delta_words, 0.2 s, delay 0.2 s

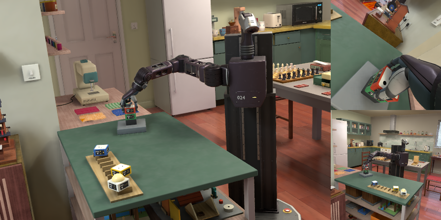R -235 556 2049, 0 100 -3, -99 0 -10, 32, tips 13 4 105, 18 70 106, 5 28 66, -11 70 102, -17 32 45. Base. Camera 667, -2 27 96, 100 8 0

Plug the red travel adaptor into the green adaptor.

R down 18 away 1 tipright 1 close 15t499505500i500498500m500500503r500499500l500499501 B500500500
